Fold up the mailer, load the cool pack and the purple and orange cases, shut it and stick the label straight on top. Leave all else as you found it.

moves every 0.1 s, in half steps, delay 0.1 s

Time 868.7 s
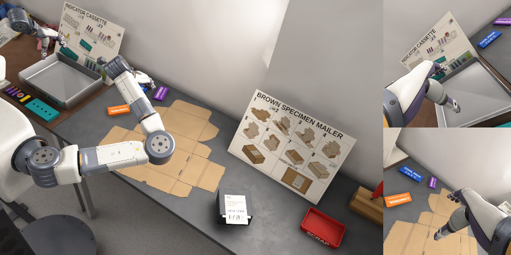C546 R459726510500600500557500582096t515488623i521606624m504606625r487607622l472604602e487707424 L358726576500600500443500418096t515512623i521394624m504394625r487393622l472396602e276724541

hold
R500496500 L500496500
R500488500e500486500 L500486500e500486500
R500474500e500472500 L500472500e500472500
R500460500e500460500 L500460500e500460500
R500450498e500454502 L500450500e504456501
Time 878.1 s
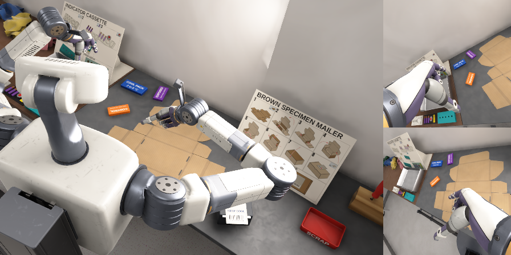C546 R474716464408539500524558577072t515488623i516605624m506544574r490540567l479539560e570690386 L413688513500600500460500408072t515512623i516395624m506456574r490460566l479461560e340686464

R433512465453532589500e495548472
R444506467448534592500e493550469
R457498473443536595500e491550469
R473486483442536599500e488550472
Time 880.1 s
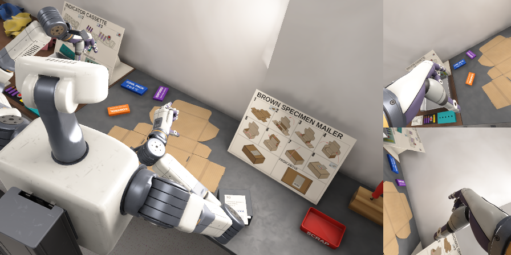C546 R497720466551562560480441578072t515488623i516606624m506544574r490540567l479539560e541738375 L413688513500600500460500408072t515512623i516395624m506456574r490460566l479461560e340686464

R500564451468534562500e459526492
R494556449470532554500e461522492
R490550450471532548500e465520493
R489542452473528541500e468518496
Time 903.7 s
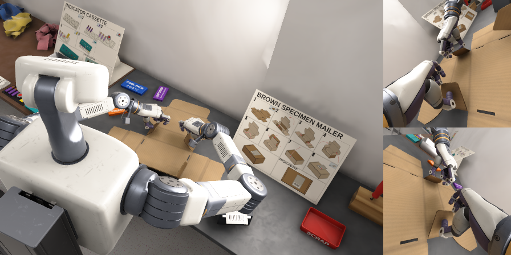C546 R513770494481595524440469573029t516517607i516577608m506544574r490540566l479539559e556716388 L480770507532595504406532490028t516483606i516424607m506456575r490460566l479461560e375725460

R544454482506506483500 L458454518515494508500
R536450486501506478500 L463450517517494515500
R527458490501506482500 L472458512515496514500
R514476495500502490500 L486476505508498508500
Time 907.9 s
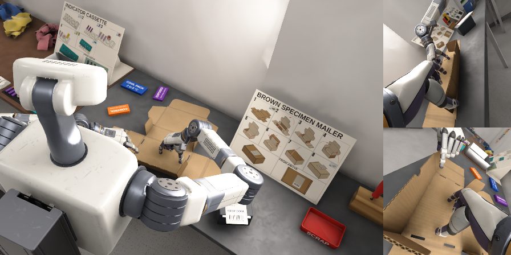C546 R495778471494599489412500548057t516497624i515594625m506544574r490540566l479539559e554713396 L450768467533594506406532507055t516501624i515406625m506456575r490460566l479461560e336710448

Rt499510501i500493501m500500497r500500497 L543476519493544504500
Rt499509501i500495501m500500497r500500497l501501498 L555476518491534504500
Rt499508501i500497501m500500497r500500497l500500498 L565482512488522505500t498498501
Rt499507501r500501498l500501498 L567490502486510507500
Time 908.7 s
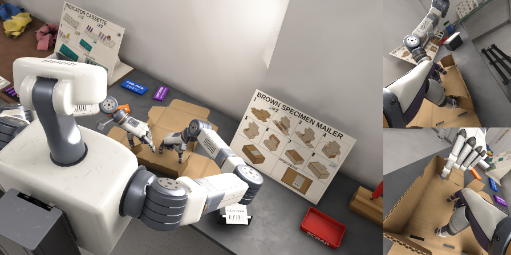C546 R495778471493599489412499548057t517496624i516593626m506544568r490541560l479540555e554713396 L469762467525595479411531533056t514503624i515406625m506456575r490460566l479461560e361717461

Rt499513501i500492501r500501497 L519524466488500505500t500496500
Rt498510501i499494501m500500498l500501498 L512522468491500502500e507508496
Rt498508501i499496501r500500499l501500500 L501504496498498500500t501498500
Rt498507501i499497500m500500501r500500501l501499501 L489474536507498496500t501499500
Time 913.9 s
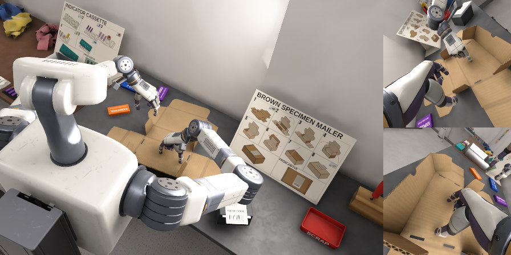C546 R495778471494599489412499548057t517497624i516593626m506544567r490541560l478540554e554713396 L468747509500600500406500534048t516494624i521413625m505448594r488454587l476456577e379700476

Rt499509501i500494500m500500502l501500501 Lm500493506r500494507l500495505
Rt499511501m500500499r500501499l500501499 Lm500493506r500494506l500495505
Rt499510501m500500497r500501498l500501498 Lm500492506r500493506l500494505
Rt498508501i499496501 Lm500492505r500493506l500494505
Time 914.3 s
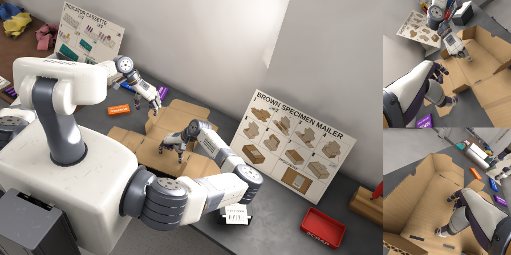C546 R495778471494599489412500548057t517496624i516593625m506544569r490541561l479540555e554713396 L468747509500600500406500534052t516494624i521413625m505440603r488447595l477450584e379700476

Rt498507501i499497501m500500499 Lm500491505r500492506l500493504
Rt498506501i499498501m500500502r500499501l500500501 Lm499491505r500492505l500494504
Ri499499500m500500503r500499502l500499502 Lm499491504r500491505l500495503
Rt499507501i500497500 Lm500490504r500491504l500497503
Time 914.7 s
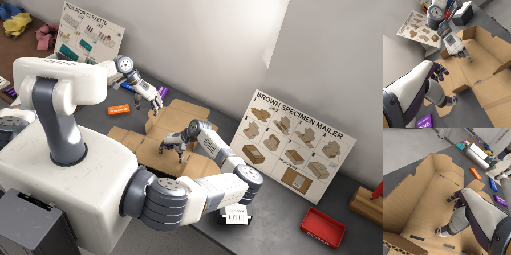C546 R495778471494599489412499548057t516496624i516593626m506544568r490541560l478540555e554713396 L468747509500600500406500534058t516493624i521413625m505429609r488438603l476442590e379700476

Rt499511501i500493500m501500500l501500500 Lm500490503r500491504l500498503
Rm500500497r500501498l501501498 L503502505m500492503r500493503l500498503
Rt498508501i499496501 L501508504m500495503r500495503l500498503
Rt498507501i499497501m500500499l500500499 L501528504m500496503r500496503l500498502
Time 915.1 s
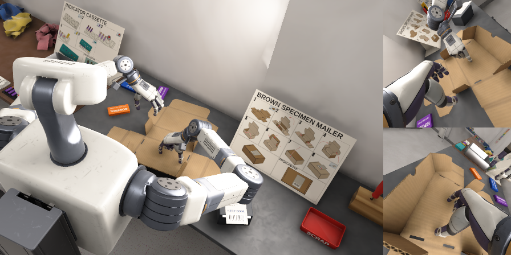C546 R495778471494599489412500548057t517496624i516593625m507544568r490541561l479540555e554713396 L468747509500600500406500534063t516493624i521413625m504417614r488427608l476439594e379699476

Rt498506501i499498501m500500501r500500501l500500501 L501552502m500497503r500497503l500498502
Rm500500502l500499502 L503562503m500497503r500497503l500498502
Rt499506501m500500502r500499502 L501566502m500497502r500497503l500498502
Rt499510501i500495500 L501564502m500496502r500497502l500498502
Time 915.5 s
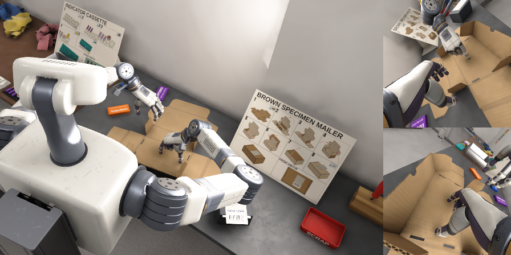C546 R495778471494599489412499548057t516496624i516593626m506544569r490541561l479540555e554713396 L468756508500600500406500534066t516494624i521413625m504413618r488423612l476437597e380703475

Rt499513501i500492500m500500498r499500498l500501498 L501560502498500500500m500496502r500497502l501498502
Rt499514501i500490501m500500497l501501498 L503538503m500496502r500497502l501497502
Rt499512501i500492501l501501498 Lm500497502r500497502l500497502
Rt498510501i499495501m500501498r500501498l500501498 Lm500497502r500497502l500497502
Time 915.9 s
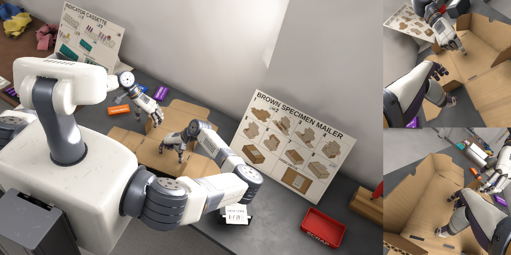C546 R495778471494599489412500548057t517496624i516593625m506544567r490541560l479540554e554713396 L468765508500600499406500534068t516494624i521413625m504408620r488419614l477434599e382708473

Rt498508501i499496501r500501499l500500499 Lm500497502r500497502
Rt498506501i499498501m500500501r500500501l500500501 Lt500497500m500496502r500497502l500498502
Ri499498500m500499503r500499502l501499502 Lt502482500i500511500m500496502r500497502l500497502
Rt499507501i500497500r500499503l501499503 L501504504500500500500t501482502i502506502m500496501r500496502
Rt499512501i500492500r500500501l501500501 Lt502479500i502513499m500496501r500496502l500497502
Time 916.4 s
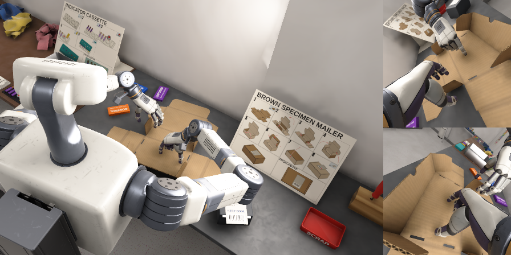C546 R495778471493599489412499548057t516496624i516593626m506544567r490541560l478541554e554713396 L468765508500600499406500534065t516489625i521415626m504403623r488415617l477430602e382708473

Rt499513501i500491501m500501498r500501498l500501498 Lt502479498i501513498m500496501r500496501l500497501
Rt499511501i500493501m500500497 L503504505t503477495i500513498m500496501r500496501l500497501
Rt498509501i499495501m500501498 Lt503480495i499513497m500496501r500496501l500496501
Rt498507501i499497501l501500500 Li499511497m500496501r500496501
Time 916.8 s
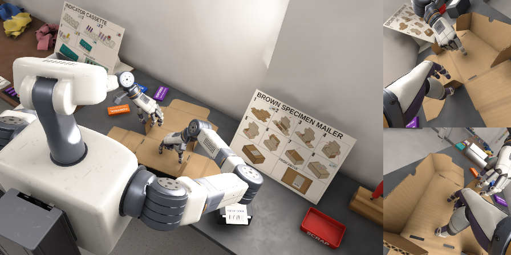C546 R495778471494599489412500548057t517496624i516593625m506544567r490542559l478541554e554713396 L468765508500600500406500534033t519462624i522431624m504398624r488409619l477426604e382708473

Rt498506501m500500502r500500501l501499502 Li499511497r500497501l500497501
Ri499498500m500499503r500499502 Lt500495499i499510497r500496501l500497501
Rt499508501i500496500r500499502l500499502 Lt500490496i500510496
Rt499513501i500491500m500500499r499500500l500500499 Lt500486493r500496501l499497501
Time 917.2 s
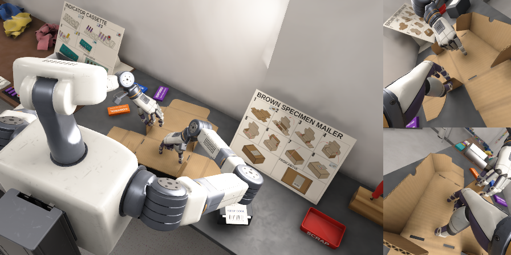C546 R495778471493599489412499548057t516496624i516593626m506544568r490541560l479540555e554713396 L468765508500600500406500534022t521454622i522440623m504394625r488405621l477422605e382708473

Ri500492501m500500497r500501498 Lt499486493r500496501l499497501
Rt498510501i499494501 Lt498485493r499496500
Rt498508501i499496501m500500499l500501499 Lt497485492r499496500l500497501
Rt498506501i499497500m500500501r500500501l500500501
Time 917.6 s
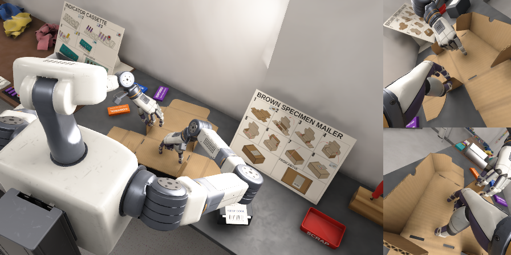C546 R495778471494599489412500548057t517496624i516593626m506544566r490542559l479540554e554713396 L468765508500600500406500534020t520451621i523439623m504394625r488399622l476418606e382708473

Ri499498500m500500502
Rm500500503r500499502l501499502
Rt498505501m500500503r500499502l501499502 L498502493500500500500
Ri499500500m500500503r500499503l501500502 L490500473504500499500e460496496
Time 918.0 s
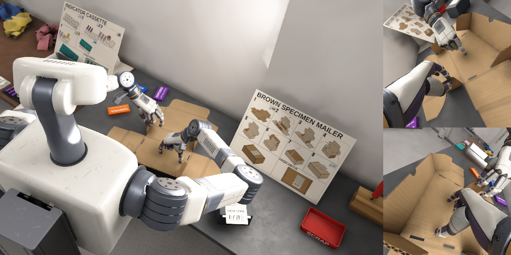C546 R495778471494599489412500547057t516496624i516593625m506543568r490541560l478540555e554713396 L468765508500600500406500534019t519450620i523438623m504394625r487397622l476416607e382708473

Rm500500503l500500502 L482502456507500498500
Rr500500502l500500502 L478510449505500497500
L480520450505502497500
Rt498504500m500500501r500500501 L482532450504502499500
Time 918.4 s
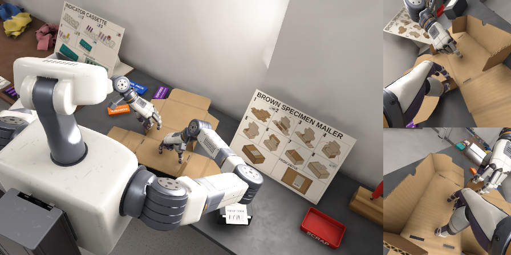C546 R495778471494599489412500547057t517496624i516593625m506543571r490541563l479540557e554713396 L465765501502600504406501533018t514449619i523437623m504394625r487397622l476416607e372708471

Rr500500501 L483544454504502499500
Rm500500501l500500501 L485554463504502499500t502501501r500497500l499495500
L488558474504502499500t503499500
Rt499504501 L491560485504500501500t503497498l499495500
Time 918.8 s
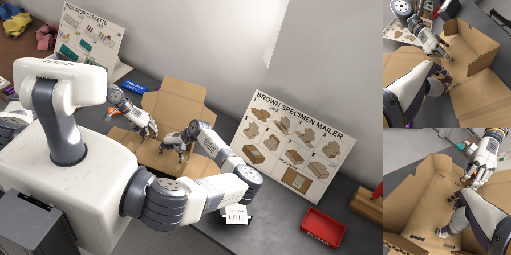C546 R495778471494599489412500547057t516496624i515594625m506543572r490541564l479539558e554713396 L462770492505600509406501534019t515448619i523436623m504394625r487396622l475415607e365710467

L498556493l499495499
L502550499t503490495
R505504495 L501540502t503486493l500496499
R507460496 L499532504
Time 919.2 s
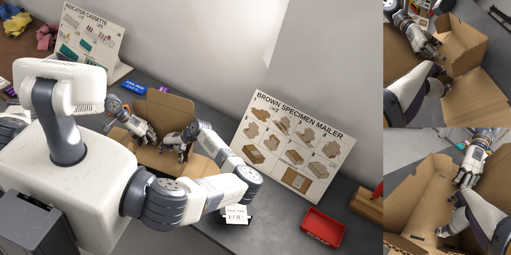C546 R495778471494599489412500547057t516496624i515593625m506543573r490541565l478539559e554713396 L461778489506599511406502534021t518453621i523440622m504394625r487394621l474408606e364714465

R507414498 L499532504499502504500t501490497m499499500l500497500
R506388500t500499500i500501500m500500502r500500501l500500501e534446496 Lt502485494l499497500
R504404476499506498500t500499500 L500532502501500504500t503480491m498498501l499497499
R505434448500516492500m500500501 Lt503478489m500499501l499494497
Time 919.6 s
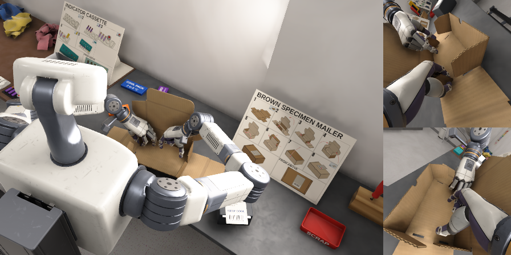C546 R496764469494599489412500548054t515500625i515593625m506543573r490541565l478539559e558707395 L461778489506599510406502534021t518452620i523440622m504394625r487394621l474404606e364714465

R506464417499526487500 Lt502478489l499494497
R507480397500532485500 Lt502478489m501502500l500497499
R506490386500536484500
R505494382501536482500 Lt499497499l500498499
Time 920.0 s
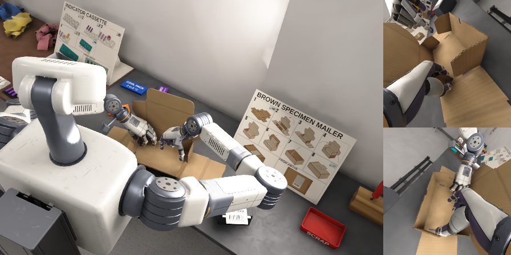C546 R496753454501599490421507561055t515499625i515594625m506543574r490541566l478539560e568700383 L461778489506599511406502534020t518451620i523438622m503392626r487394621l472397603e364714465

R500510395500528485500 Lt499496497m501502499
R490534415500518492500 Lt498498498m501502499
R489558446 Lt499496497
R492574475498502500500 Lt499490495m500499500
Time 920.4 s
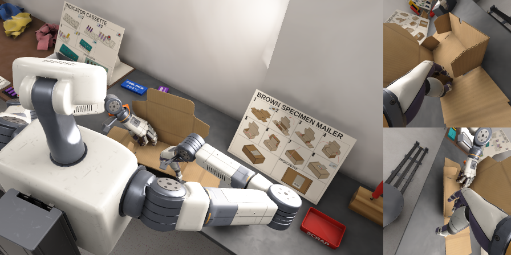C546 R496755432509599490436513575055t515499625i515594625m506543574r490541566l478539560e573699368 L462778489506599511406502534020t517453620i523440621m504395625r487394621l472396602e364714465

R502562507 Lt500485493m499497501
R511532532
R519506546e498494524 L497530503509502504500t499492498
R520498550e499490527 L498530501524502504500t501486495
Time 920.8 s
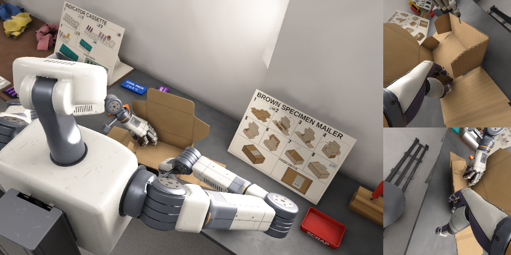C546 R496765430509599489436514576055t515499625i515594625m506543574r490541566l478539560e571704366 L462778489507599511406503534020t517453620i523440621m505395625r487394621l472396602e364714465

R519496546e500490525 L496528501536502505500t502481492m498496501
R517494539 L496528501540502504500t502478489
R513494530 L496528501540502504500t502477489m499497500
L498528501540500504500m501498500
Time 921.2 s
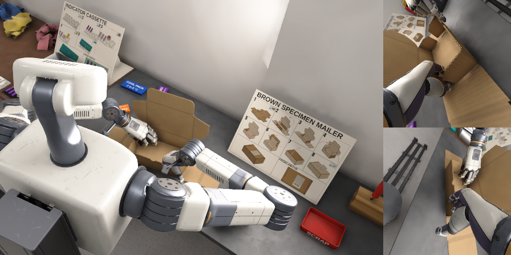C546 R499764438509599489436514576055t515499625i515594625m506543574r490541566l478539560e571702371 L462777489508595530406496535021t517452621i523440621m503392626r487394621l472396602e360713464

L497528503540500504500
L495526503540498504500
L495526503540498504500
L495526503540496504500
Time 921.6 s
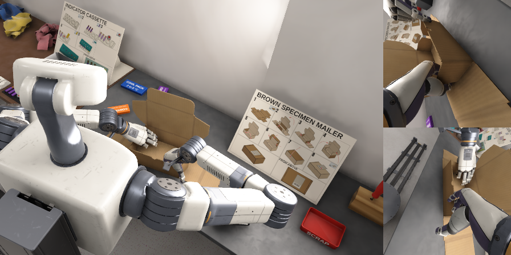C546 R500763440509599490436514576055t515499625i515594625m506543574r490541566l478539560e571701372 L462777489509584554406488533022t518452622i522440621m503391625r487394621l472396602e357717460

L495524505532498506500e501530473
L496522507517498506500e503514488
Ri500501500 L496522509
hold
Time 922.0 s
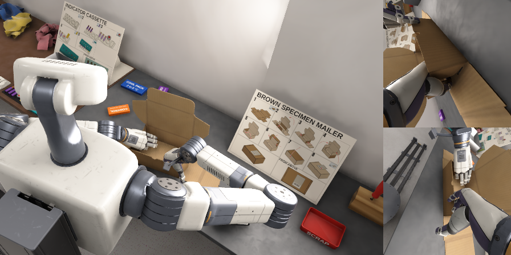C546 R500763440509599490436514576055t515499625i515594625m506543574r490541566l478539560e571701372 L462777488508571570406483529022t518453622i522440621m503390625r487394621l472396602e356722455

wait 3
R500504506
R502506509
hold
Ri499500500
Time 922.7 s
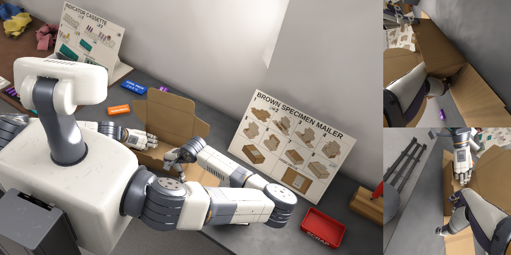C546 R500764440509599490436514576055t515499625i515594626m506543574r490541566l478539560e571702372 L462777488508571570406482529022t518453622i522440621m503390625r487394621l472396602e356722455

hold
hold
R493490486t500506498i499492494 L500524510
R489474470t500510492i499489489 L501524511
R494448476500500500500t500511488i501487483 L501524511
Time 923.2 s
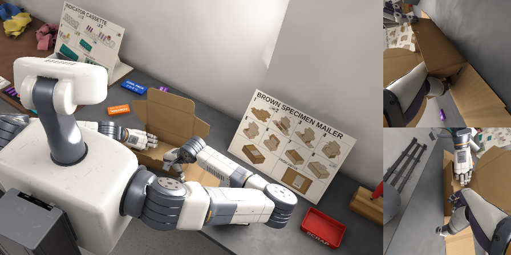C546 R499762438509599490436514576049t515502624i515588623m506543574r490541566l478539560e571701372 L462777489508571570406482529022t518453622i522440620m503390625r487394621l472396602e357722455

R513434499504496501500t501511484i502491487
R547452526512488503500t500505491i501497493
R580482545517478504500i500501500
R600506554523474506500t500506497i500496498m500500499l501500499
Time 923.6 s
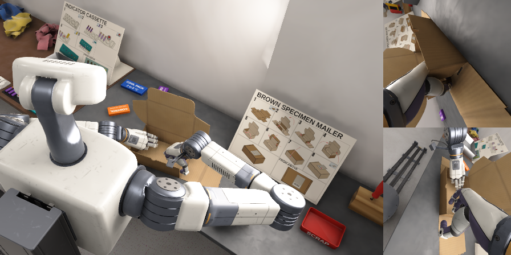C546 R504752439509600496432509573031t516514609i516578608m506543574r490541566l478539560e574696367 L463777489508571570406483529022t518453622i522441620m503391625r487394621l472396602e357722455

R607514558525472506500t501503497i500498499m499500500l501500500
R608522556526474504500t501506499i501495498m500500499r500500499l500500499
R605530549524476504500t501499499i500501500m500500501r500500501l500500501
R587542532518482502500t500499500
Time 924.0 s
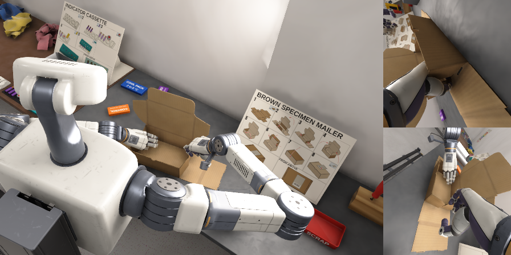C546 R524754450504599514420495559025t516519607i517574607m506543574r490541565l479539559e576692359 L463777489508571570406482529022t518453623i522441620m503391625r487394621l472396602e357722455

R571552514512488503500
R556564498
R552572490
R549576485
